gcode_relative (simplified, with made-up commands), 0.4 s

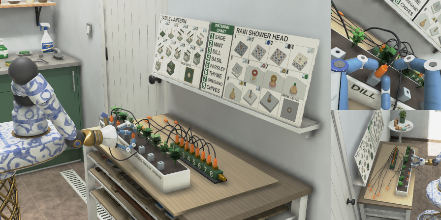R 394 -300 983, 99 -4 -12, -3 -99 11, 31, tips 0 -24 132, 21 12 133, -21 12 132. Base. Camera -369 -1752 1623, 50 81 -31, 85 -53 0

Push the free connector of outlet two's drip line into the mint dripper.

G91 G1 X-13.2 Y2.8 Z37.5 A3.9 B0.6 C0.9 S30.4
